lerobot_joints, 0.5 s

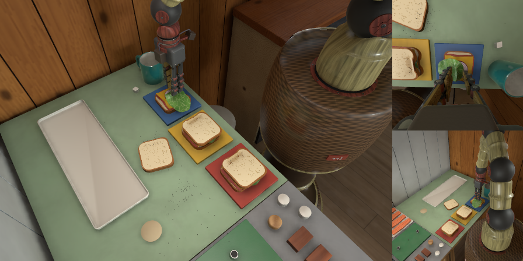R joints 102 24 28 103 1 25 -52, -78 -498 84, 0 0 -100, -77 -64 0, 29. Torso joints 298. Base. Camera 616 -441 759, -59 2 -80, 4 100 0
{"j1.pos": 102.4, "j2.pos": 24.0, "j3.pos": 27.8, "j4.pos": 103.0, "j5.pos": 0.5, "j6.pos": 24.9, "j7.pos": -52.3, "grip.pos": 22, "t1.pos": 298.0, "forward.pos": 0.0, "left.pos": 0.0, "turn_left.pos": 0.0}

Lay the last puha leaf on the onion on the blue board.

{"j1.pos": 102.4, "j2.pos": 26.0, "j3.pos": 29.1, "j4.pos": 102.2, "j5.pos": 0.9, "j6.pos": 22.1, "j7.pos": -52.7, "grip.pos": 0, "t1.pos": 298.0, "forward.pos": 0.0, "left.pos": -0.2, "turn_left.pos": 0.0}
